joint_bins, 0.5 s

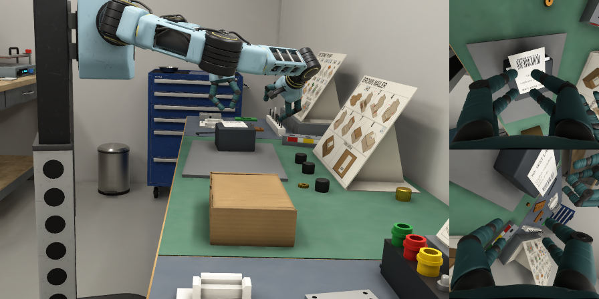R joints 72 41 -75 70 -57 67 80, 571 -111 162, 0 77 -64, -44 58 69, 65, tips 19 -41 132, 19 41 131, -19 40 131, -19 -40 131. L joints 91 32 -97 111 -99 71 59, 440 21 142, 16 -20 -97, 91 -35 22, 19, tips 18 18 130, 19 -18 130, -19 -18 130, -19 17 130. Torso joints 764. Base. Camera -37 -1513 357, 29 93 -22, 96 -29 4

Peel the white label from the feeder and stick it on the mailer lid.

128 128 128 128 128 128 128 150 128 128 128 128 128 128 128 128 128 128 128 128 112 171 124 146 107 76 54 57 128 130 129 128 124 129 128 124 129 128 132 129 128 128 128 128
